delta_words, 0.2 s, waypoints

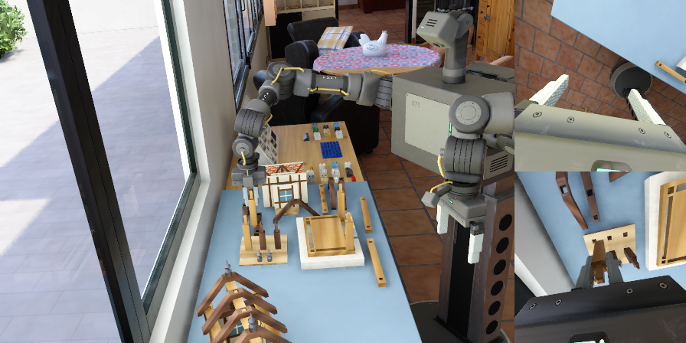R -96 808 1493, 0 100 0, 100 0 -5, 21. L 376 643 926, 0 100 0, -21 0 98, 110. Base. Camera 978, -4 42 91, 100 10 0

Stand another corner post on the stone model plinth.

R right 50 up 10 away 20 tipaway 0 close 21 L right 1 up 1 away 1 tipaway 0 B500500501
